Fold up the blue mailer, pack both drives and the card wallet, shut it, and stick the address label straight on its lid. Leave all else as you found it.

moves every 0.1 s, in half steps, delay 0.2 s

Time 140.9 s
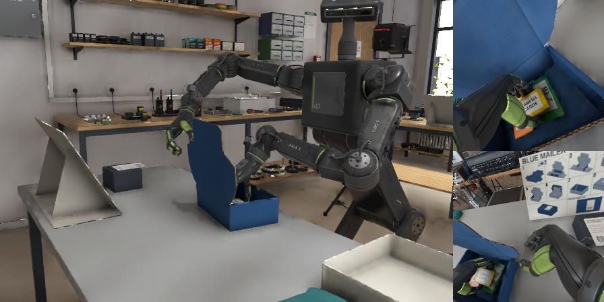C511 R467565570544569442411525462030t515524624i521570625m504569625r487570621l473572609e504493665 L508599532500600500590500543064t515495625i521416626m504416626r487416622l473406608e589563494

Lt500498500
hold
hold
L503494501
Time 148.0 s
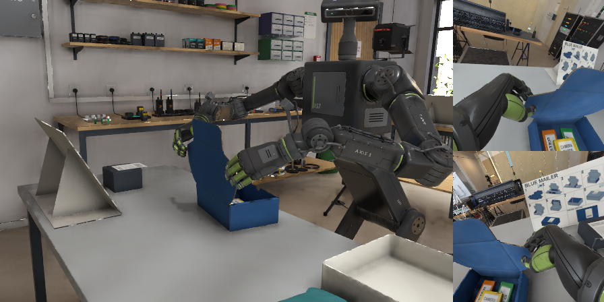C511 R472565560521562424404500473013t515534624i521562625m504563625r487562621l472564609e513541674 L507564484454562564582500558015t515467624i521438625m504436625r487438621l473436609e623553473

Rt500502501i500496500m500495500r500495500l500495500 Lt499499501i500502500m500504500r500505500l500505500
Rt500505500 Li500501501m500503501
Rt500506500i500495500m500495500r500495500l500495500 Lt499510503i500495502m500503501r500505500l500505500
Rt500505500i500495500m500495500r500495500l500495500 Lt500506501i500496501m500504501r500505500l500505500
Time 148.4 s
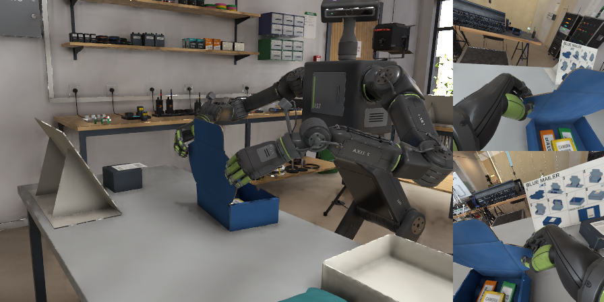C511 R472565559521562424404500473012t515533625i521560625m504561625r487561621l472563609e513541673 L507564485454562564582500558002t516459622i521443624m504441624r487439622l472437609e623554473

Rt500505500i500495500m500495500r500495500l500495500 Lm500505500r500505500l500505500
Ri500495500m500495500r500495500l501495500 Lm500506500r500499500l500505500
Rt500508497i500497499m500499499r500499499l501496500 Lt500495499i500504499m500501499r500501499l500502500
Rt502517493i499494497m500498498r501497499 Lt501486496i500508498m500502498r500502499
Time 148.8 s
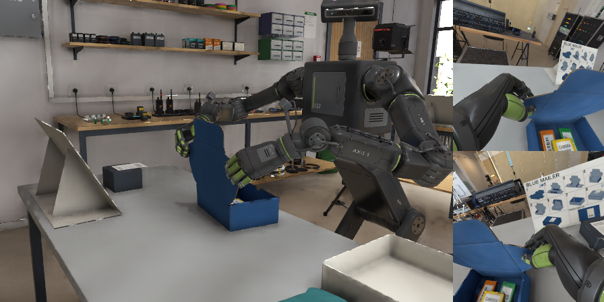C511 R472565559521562424404500473001t515538625i521554626m504555626r487555622l472556609e513541673 L507564485454562564582500558012t515468624i521438626m504445626r487445622l472444609e623554473

Rt502523489i499492495m500496496 Lt502479493i500511496m501503497
Rt502521491i499491496 Lt502482493i499509496m501505497r501502499
Ri500489495m501494497r500496498l500498500 Li499506498m501507497r501503499
Lt501487495m500507497
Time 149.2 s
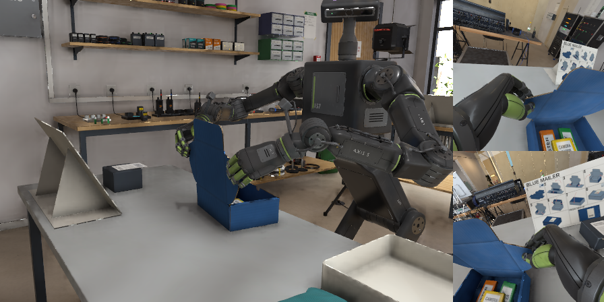C511 R472565559521562424404500473000t515541624i521554625m504554625r488554622l473552609e513541673 L507564485454562564582500558000t516460622i521445624m504446625r487446621l472446609e623554473

hold
Rt502520492m500494498 Lt501486495i500506498m500507497l500501500
R505496504500504500500 L504496502500496500500r500503499
R522498506500514500500 L517498513502486499500
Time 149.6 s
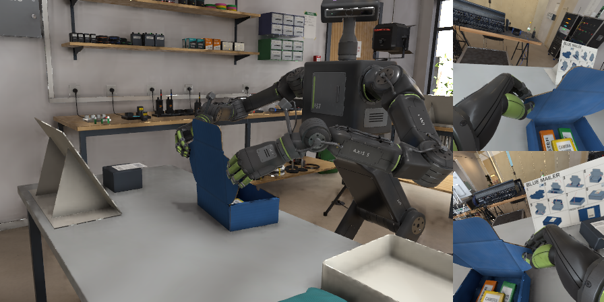C511 R472566559521562424404500473000t516541624i522554625m505554625r487554621l473550609e513541673 L507564485454562564582500558000t516459622i520446624m504446625r488446621l472446609e623554473

R538498510499526498500 L531498526502474499500t501485494i500507498m500508497l500501500
R546498508499534498500 L535498533500468500500
R545498502499534498500 L530498536500466500500
R543498494499534498500 L519498537502466499500
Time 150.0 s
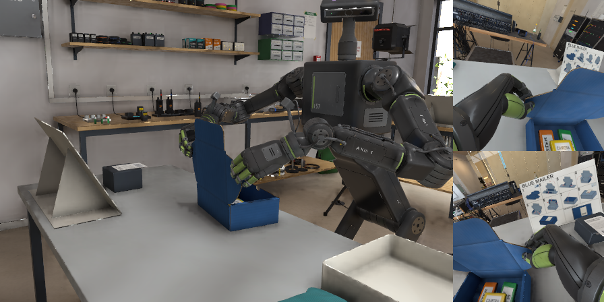C511 R475565560513562423401500483000t516541624i522553625m504554625r487554621l473550609e516545675 L510563487448562559575500566000t515459623i521446624m504446625r487446622l472447609e628555474

R539498487499534498500 L511498540503466501500
R536500482499534498500i498487495r501498500e507548440 L507498540503468501500
R536500479499532498500 L505500541503468501500
R534500476499532498500 L500500539500466500500i499509496e457546550
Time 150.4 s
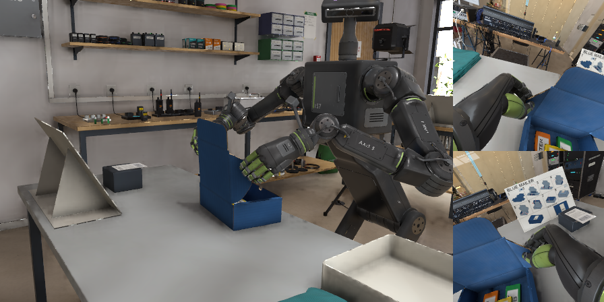C511 R482565560492562422400500510000t516542624i522555625m504553625r487552621l473550609e520556669 L515563493434562543555501584000t515459623i521445625m503447625r488449621l472448609e630563481

R531502473499532498500 L495500540500466500500
R528502468499532498500t500519492i499487495m500497499r500499500 L490500538502468499500
R525504463501532497500 L485500538502468499500
R522504458501532497500 L482502540503468501500
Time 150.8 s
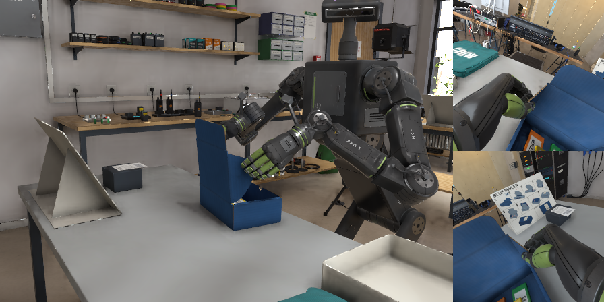C511 R487564557472561426406500535000t517541624i521556626m504552624r488551621l473550609e521565654 L515563499425562524531501595000t517460623i520444624m503448625r488449620l472448609e622573492

R522506458501528497500t499515494i499489496m501497498e513512410 L480502541503472501500t498487495i500508497m501505498
R521506472t499505499i500495499m500498499 L489502534t499496499i500504499m500502499
R519506485t499499500i500499499m500499499r500502500l500501500 L498502524t499501500i500501499m500501499r500499500l500499500
R518504495499490498500t499497500i500500499m500500499r500504500l500504500 L505502518503508501500t499503500i500500499m500500499r500496500l500496500
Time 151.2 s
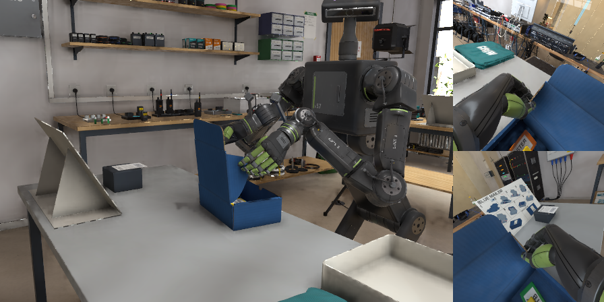C511 R490564552453561437419499559001t519541624i520559626m504555626r488550621l473550609e524570634 L513562504421562503505501600002t518460623i520441625m503446626r488449620l472448609e609579505

R517504502500490500500t498496499i500501499m500503499r500506500l500506500 L511502512502510499500t499504500i500499499m500497499r500494500l500494500
R523502519500486500500t497493499i500502498m500507499r500509500l499513500 L527500507502516499500t498505500i501498500m500493499r500491501l500489500e537496476
R531500533502480499500t497493499r500509501 L545498502500518500500t497505500i501498500m501493499r500492501l501493500e559492466
R534496543500480500500t498496500i501499498m501504500l500508500 L554496501500520500500t498503500i502498500m501496500l500494500
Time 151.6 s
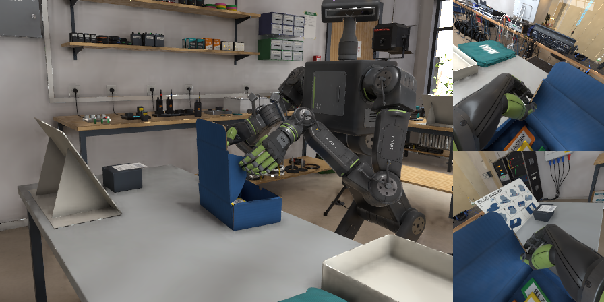C511 R493564551454561436418499558008t518537625i520563626m504557625r488553621l473554609e525570633 L514563506421562505506500600009t518464624i519437625m503444625r488446620l472444609e610579506

R529494543500480500500t499494500i501503499m501506501r499509501l500508500 L549490504499520498500t499495501i501500500m501504501r500504500l500505500
R514490536511478503500t499484501i501516500m500517501r499517500l500513501 L516462512493518495500t499495501m500504501r500504500l500505500
R498486529520476507500i500519499l500513500 L479432519483516491500t500495500i500501500m500505500r500504500l500506500
R489484525524474509500t500489500i500512500r500511500l500511500e469460546 L461420520479518487500t500494500m500506500r500504500l500506500e387462472
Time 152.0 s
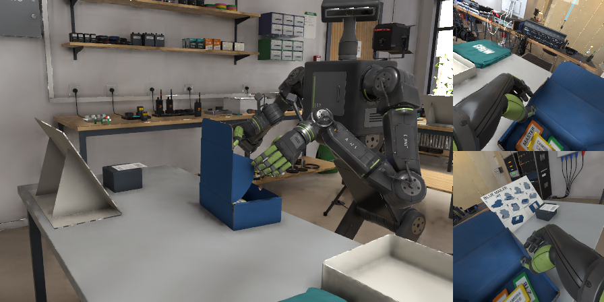C511 R500564559464562430411500546020t515530624i521566625m504564625r488563622l473566609e526570646 L524562507423562516520500598017t515468624i521433626m504438625r488439621l472437609e623577499

R488484523524474509500i499501501e469456546 L459422521478518485500t500494500m500506500r500504500l500505500e388452474
R491482524524474509500e473456545 L464426521478518485500t500495500m500506500r500505500e397446481
R493482525524474509500i500497501l500501500e478456545 L469432518479518487500t500496498i500504499m500502499r500502500l501499500e410444485
R493482525524474509500i500498500 L472438516477518488500t501490496i500508498m500502498r500501500l500499500
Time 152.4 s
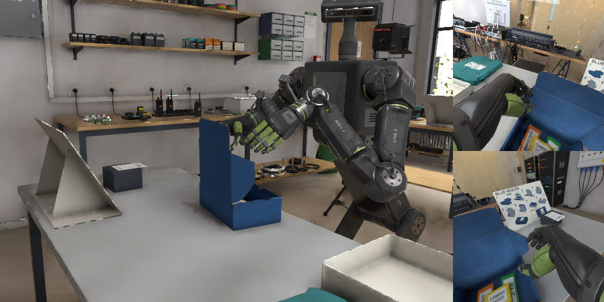C511 R498562565473571435404488527051t515515624i521583625m504579626r487579622l472581609e520562656 L518547511431570516534511594006t515460625i521434626m504446626r488445621l472446610e603570494

R492482523523474508500 L471446514477518488500t501484493i499511497m500504497
R492482523523474508500 L472454511479518487500t502482492i499510497m501505498
R492482523524474509500 L474462508479518487500t499505502i500500501m500501501r500502500l500502500
R494482522524476509500 L477468504479518487500t499507503
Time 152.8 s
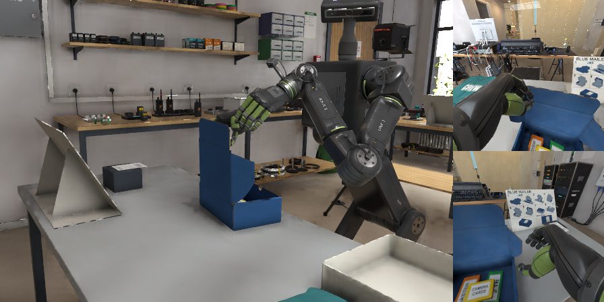C511 R497559570481581444402480504050t515514624i521579626m504580626r487580622l472581609e516553666 L511534515441579512548523585000t516452622i521441624m504449624r488447621l472445609e585558491

R494482522522476510500 L479474503479516487500i500502501
R493482520524474509500 L480480502479518487500i500503500
R492484523524474509500 L481486499479518487500i500504500
R494484522524474509500 L480492498477518488500i500505500
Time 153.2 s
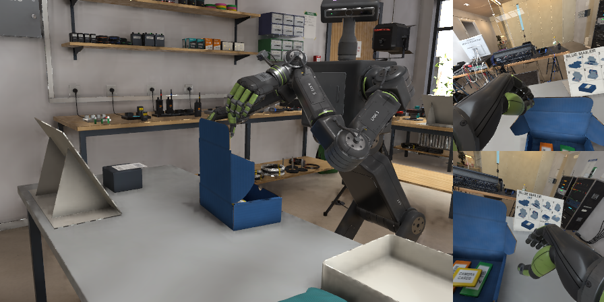C511 R495556576485589456405475482050t515514624i521579626m504580626r487580622l472581609e514543674 L505527516451587506561530573000t516455624i521441625m504450625r488449621l472447609e577548490

R494484522524474509500 L480494498477518488500
R493482520524474509500 L481496495479518487500i500505500
R493482520524474509500 L478498494479518487500t500498499i500502499
R494484522524476509500 L475496493480518489500t500496499i500502499m500501500
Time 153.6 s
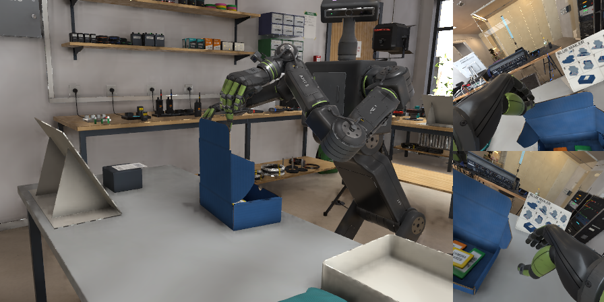C511 R493553581486595471413475458050t515514624i521579626m504580626r487580622l472581609e514534680 L501526515460592496574534558000t516457624i521445626m504450625r488449621l472447609e575541488

R495486519521478509500 L475494496480516489500t500495499
R500490512512486505500 L485494497487510494500i500502499e494478497
R502494503504494502500
hold
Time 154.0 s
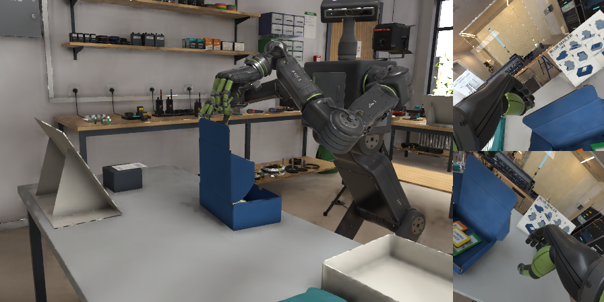C511 R491550587485598485424479439050t515514624i521579626m504580626r487580622l472581609e514528683 L495525514469594486584534542000t515456624i521446625m504450625r488449621l472447609e572536487

hold
hold
hold
hold
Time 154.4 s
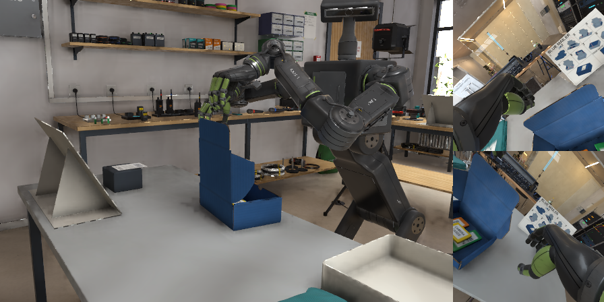C511 R491549587484598486426479436050t515514624i521579626m504580626r487580622l472581609e514527684 L494525514469594485585534540000t515456624i521445625m504450626r488449621l472447609e572534486

R503498498 L503498498
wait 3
R496494489498486501500t500488500i500512500m500511500r500512500l500509499 L514520504500498500500
R488490479495470503500t500478500i500519500m500521500r500518499l500517496 L520542507500496500500
R486488476493464504500r500517499 L515542505
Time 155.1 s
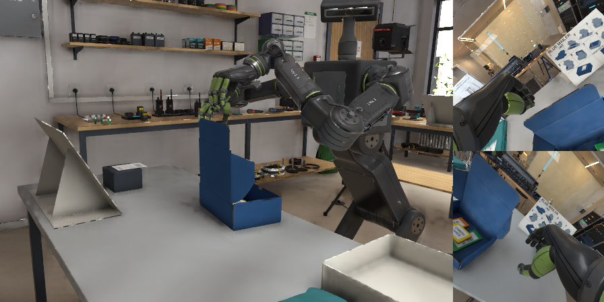C511 R491549587484598486427479435051t515514624i521580626m504580626r487580622l472582609e514527684 L495525514469594485585535540000t515456624i521445625m504450626r488449621l472447609e572535486

R486486476493464504500i500511499r500511499l500508497 L512528505
R486488476492464502500l500504498 L529518514494500510500
R486488476492464502500 L548520523490500519500
R485488474493466504500 L556532525488500523500
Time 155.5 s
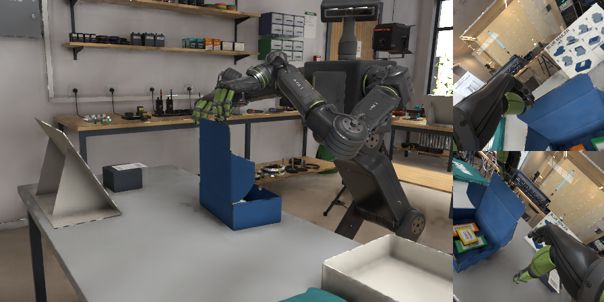C511 R487547581488597477447474419092t515493624i521600625m504600626r487600621l472599605e515526685 L498533515468593484583536542000t515456624i521445625m504450625r488449621l472447609e576540486

R484488472495466503500 L551544524490500522500e547540489
R484490472494464501500 L543558519492500518500
R482492473492464502500 L534570515493500516500t502482492i499511496m501505499
R480492472493464504500 L522570510491500517500t504467481i498519491m501509495
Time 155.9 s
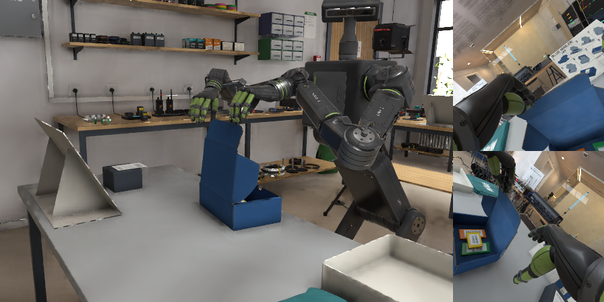C511 R484545576494595470471469409093t515492624i521601625m504600626r487601621l473599605e513527682 L509535520450583475574556537000t515456624i521445625m504450624r488449621l472447609e583547484

R485488474493464504500 L522558510490500519500t506461474i498523488m501511493
R489486476493464504500 L515554505490500519500e551530496
R489488476495464503500 L505554501492502518500t506471479i495521489m501509495e545522497
R485490474495466503500 L490554494492502518500t506472480i497522489e537518500
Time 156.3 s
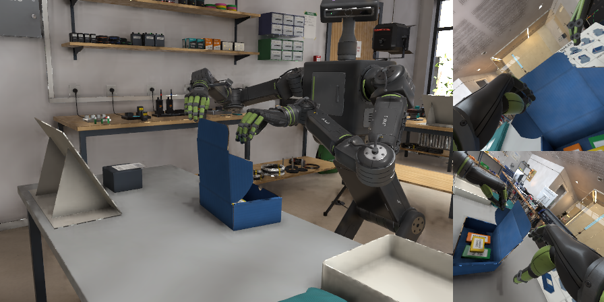C511 R480543569502593464497464407093t515492624i521601625m504600626r487601621l473599605e509530674 L513550522440574469566568533000t515445620i523447625m504452623r488449621l472447609e595557484

R485490474493468504500 L479552487492500518500e529516502
R493494483497480502500 L468544481491500517500t504474483i496520490m499508496e515510505
L466534480493500516500t502482488i498517493m498505498e505506504
L480518489t501489493i498512496m498503500
